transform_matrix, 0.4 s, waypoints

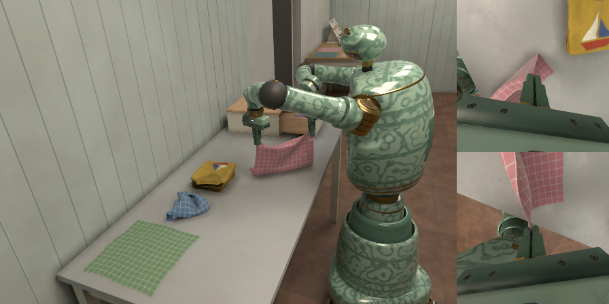R 308 15 957, -4 -2 -100, 62 -78 0, 2. L 503 167 956, 0 1 -100, 95 -31 0, 2. Base. Camera -20 1388 1558, 43 -79 -43, -89 -44 -9
right matrix: 0.781 0.623 -0.036 0.308 0.623 -0.782 -0.023 0.015 -0.042 -0.005 -0.999 0.957; gripper: 0.002
left matrix: 0.315 0.949 0.001 0.503 0.949 -0.315 0.005 0.167 0.005 -0.001 -1.000 0.956; gripper: 0.002
base: 0.000 0.000 0.000

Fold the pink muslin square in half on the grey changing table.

right matrix: 0.784 0.616 -0.072 0.313 0.619 -0.784 0.033 0.012 -0.036 -0.071 -0.997 0.931; gripper: 0.000
left matrix: 0.315 0.949 0.001 0.507 0.949 -0.315 0.005 0.166 0.006 -0.001 -1.000 0.931; gripper: 0.005
